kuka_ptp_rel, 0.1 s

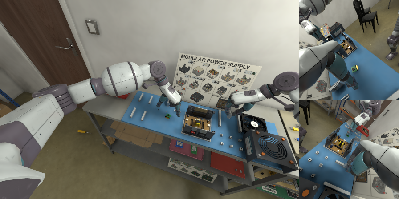R joints 56 55 -45 93 98 -76 -62, 644 -304 953, 0 1 -100, 8 100 1, 0, tips 22 45 153, 24 74 154, 9 56 78. L joints 69 35 -67 95 94 -73 -56, 604 23 922, -3 2 -100, 28 96 1, 77, tips 21 11 153, 22 -119 156, 9 -54 93. Torso joints 541. Base. Head 14 48. Camera 139 20 1518, 65 16 -75, 25 -97 0

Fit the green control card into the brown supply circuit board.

R: PTP_REL {A1 -0.02, A2 0.05, A3 0.02, A4 0.08, A5 0.01, A6 0.02, A7 0.02}
L: PTP_REL {A1 -0.06, A2 -0.47, A3 -0.48, A4 -0.64, A5 -0.15, A6 -0.44, A7 -0.10}
L: GRIP(65.0)
L: SET_thumb({thumb_x 0.1, thumb_y -3.5, thumb_z 0.7})
L: SET_index({index_x 0.0, index_y 2.5, index_z 1.0})
